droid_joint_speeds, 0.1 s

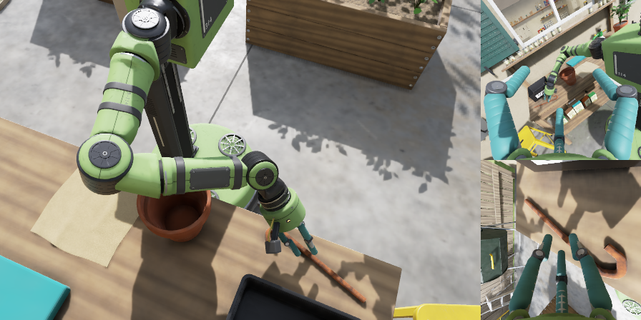R joints 82 80 -98 113 -136 56 99, 527 -429 43, 61 -22 -77, -65 -69 -32, 33. L joints 72 25 -20 89 -44 88 -30, 398 54 450, -41 -91 -7, -91 41 4, 102. Torso joints 745. Camera 481 -711 853, -18 46 -87, 93 37 0

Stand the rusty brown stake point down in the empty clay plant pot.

[0.00, -0.02, 0.02, -0.03, 0.02, 0.02, 0.01, 0.68, 0.00, -0.01, 0.00, -0.03, 0.00, 0.01, -0.01, 0.00, 0.000]
